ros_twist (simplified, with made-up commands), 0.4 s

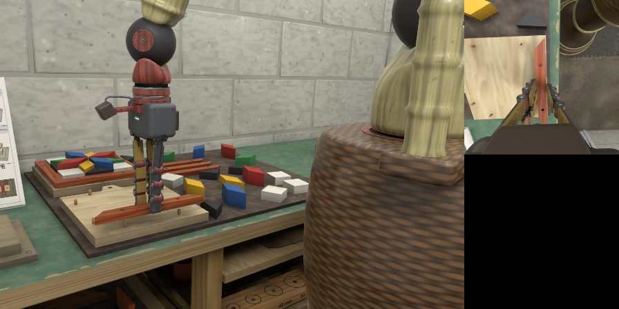R 419 265 933, -1 1 -100, -98 18 1, 21. Base. Camera -138 673 1186, 65 -73 -23, -74 -67 5

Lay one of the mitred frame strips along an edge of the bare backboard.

twist: {linear: {x: 0.001, y: -0.004, z: -0.003}, angular: {x: 0.00, y: 0.00, z: 0.00}}
gripper: {position: 0.012}
cmd_vel: {linear: {x: 0.000, y: 0.000}, angular: {z: 0.000}}
